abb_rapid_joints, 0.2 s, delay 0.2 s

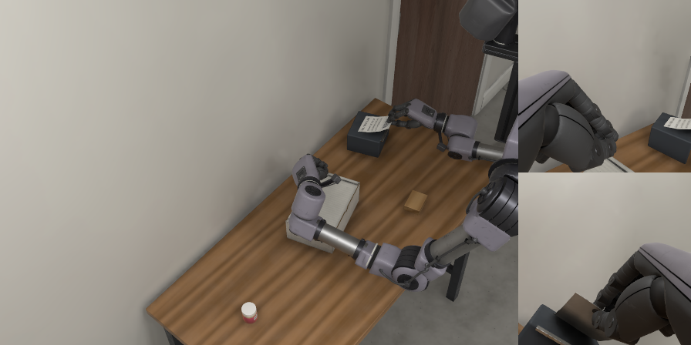R joints -20 10 103 -8 12 17, 479 -299 125, 83 8 -55, 55 5 84, 0, tips 15 40 123, 21 51 125, 5 51 125, -11 40 61, -27 37 55. L joints 23 5 78 -112 73 155, 554 42 213, -15 -71 -69, -84 46 -30, 0, tips 14 -40 123, 21 -50 125, 5 -49 124, -12 -42 61, -27 -39 55. Torso joints 522. Base. Camera -19 1218 1702, 37 -55 -75, -87 -48 -8
T_ROB_R: MoveAbsJ [-19.7,10.0,102.6,-7.9,11.6,17.4], vmax, fine, tool0;
T_ROB_R: g_MoveTo 0.0;
T_ROB_R: Set_thumb [14.8,40.0,123.2];
T_ROB_R: Set_index [20.7,51.0,125.3];
T_ROB_R: Set_middle [5.0,50.6,124.9];
T_ROB_R: Set_ring [-11.4,40.2,60.6];
T_ROB_R: Set_little [-27.1,37.5,55.1];
T_ROB_L: MoveAbsJ [23.4,5.4,77.6,-112.1,73.0,155.3], vmax, fine, tool0;
T_ROB_L: g_MoveTo 0.0;
T_ROB_L: Set_thumb [13.8,-40.2,123.0];
T_ROB_L: Set_index [20.6,-49.8,125.4];
T_ROB_L: Set_middle [5.0,-49.0,124.2];
T_ROB_L: Set_ring [-11.5,-41.5,60.7];
T_ROB_L: Set_little [-27.4,-38.8,54.8];
Set_torso [522.1];
Set_base [0.0,0.0,0.0];

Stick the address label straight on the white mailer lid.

T_ROB_R: MoveAbsJ [-17.5,10.2,110.6,-15.4,0.7,27.0], vmax, fine, tool0;
T_ROB_R: Set_thumb [16.1,49.8,119.7];
T_ROB_R: Set_index [19.8,43.9,122.6];
T_ROB_R: Set_middle [5.0,44.9,121.8];
T_ROB_R: Set_ring [-11.4,41.2,57.2];
T_ROB_R: Set_little [-27.1,38.0,53.4];
T_ROB_L: MoveAbsJ [23.5,5.8,77.2,-111.7,73.4,155.2], vmax, fine, tool0;
T_ROB_L: Set_thumb [13.9,-43.0,122.8];
T_ROB_L: Set_index [20.6,-52.0,125.4];
T_ROB_L: Set_middle [5.0,-48.7,124.1];
T_ROB_L: Set_ring [-11.6,-41.5,60.8];
T_ROB_L: Set_little [-27.6,-38.7,54.3];
Set_base [0.0,0.2,0.0];
